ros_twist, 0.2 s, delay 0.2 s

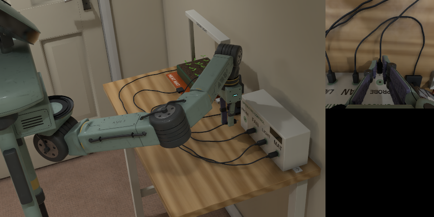R 790 15 889, -1 0 -100, 0 100 0, 13. Camera 208 -1187 1811, 24 81 -54, 94 -34 -9

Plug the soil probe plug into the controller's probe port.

twist: {linear: {x: 0.003, y: 0.000, z: -0.001}, angular: {x: 0.00, y: 0.00, z: 0.00}}
gripper: {position: 0.000}
